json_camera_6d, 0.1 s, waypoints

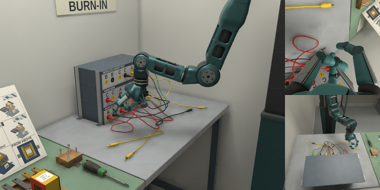R -104 70 1214, -67 70 25, -74 -65 -18, 30, tips 0 30 106, 18 10 153, -17 10 152. Base. Camera 1441, -1 -94 -34
{"arm": {"position": [-0.104, 0.070, 1.214], "rotation": [-0.038, 0.308, -0.951, -0.741, -0.647, -0.180], "gripper": 0.030, "thumb": [0.000, 0.030, 0.106], "index": [0.018, 0.010, 0.153], "middle": [-0.017, 0.010, 0.152]}, "base": [0.000, 0.000, 0.000]}

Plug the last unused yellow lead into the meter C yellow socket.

{"arm": {"position": [-0.102, 0.102, 1.195], "rotation": [0.174, 0.321, -0.931, -0.763, -0.553, -0.334], "gripper": 0.030, "thumb": [0.000, 0.030, 0.107], "index": [0.017, 0.010, 0.152], "middle": [-0.018, 0.010, 0.152]}, "base": [0.000, 0.000, 0.000]}
